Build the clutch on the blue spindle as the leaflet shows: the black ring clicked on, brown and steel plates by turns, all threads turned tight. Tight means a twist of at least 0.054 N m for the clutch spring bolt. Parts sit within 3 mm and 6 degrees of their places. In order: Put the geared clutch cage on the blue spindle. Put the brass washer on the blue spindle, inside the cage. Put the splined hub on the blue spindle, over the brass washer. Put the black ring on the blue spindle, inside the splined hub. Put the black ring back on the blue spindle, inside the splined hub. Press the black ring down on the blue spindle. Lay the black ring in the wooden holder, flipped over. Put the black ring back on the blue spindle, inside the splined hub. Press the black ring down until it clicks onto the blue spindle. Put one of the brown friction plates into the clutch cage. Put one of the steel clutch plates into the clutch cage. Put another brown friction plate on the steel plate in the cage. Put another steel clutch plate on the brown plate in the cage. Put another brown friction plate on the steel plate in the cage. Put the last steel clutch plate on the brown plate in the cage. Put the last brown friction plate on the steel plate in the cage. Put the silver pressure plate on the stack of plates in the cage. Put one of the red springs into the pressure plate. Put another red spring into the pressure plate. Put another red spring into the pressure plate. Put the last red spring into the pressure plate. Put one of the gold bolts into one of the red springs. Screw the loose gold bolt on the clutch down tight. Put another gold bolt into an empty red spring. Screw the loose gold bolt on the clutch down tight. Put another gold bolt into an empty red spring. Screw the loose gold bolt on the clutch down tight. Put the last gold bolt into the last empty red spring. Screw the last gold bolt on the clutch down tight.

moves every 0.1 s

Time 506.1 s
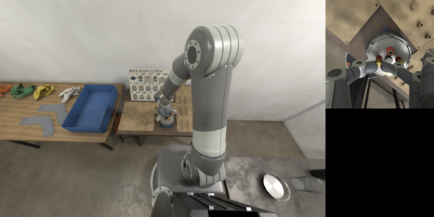C556 R509689356500600500582500557005t500484658i530606672m500512660r470600674e531533314

R501500499500554500500
R501500499500553500500
R500500499500553499500e486499494
R500500499500553499500
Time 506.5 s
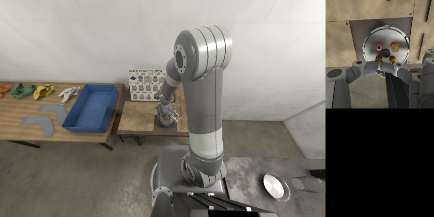C556 R509689355500600500597500477005t500484658i530606672m500511660r470600674e525533311

R500500499500551500500
R500500499500546500500
R500500499500537500500
R500500499500528500500
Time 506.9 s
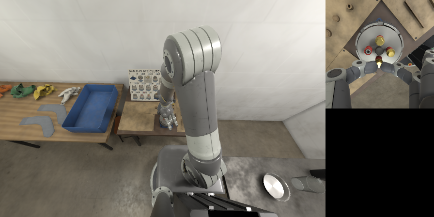C556 R509689355500600500559500420005t500484658i530606672m500511660r470600674e519533309

R500500499500515500500
hold
R500500500500500500500
hold
Ri500504497m500496498
R500499500t500501499i500502499m500498499
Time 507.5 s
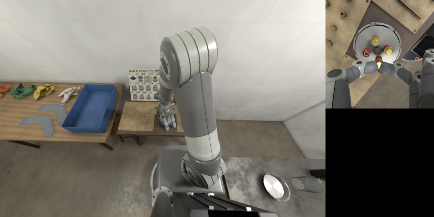C556 R508689355500600500548500412005t500484658i530606672m500511660r470600674e517533308

R500499500500499500500t500499500i500501500m500501500
R500498500500494500500t500498500m500502500
R500497500500486500500t500496500m500504500
R501498500500473500500t500497500i500506496m500505500r500508495
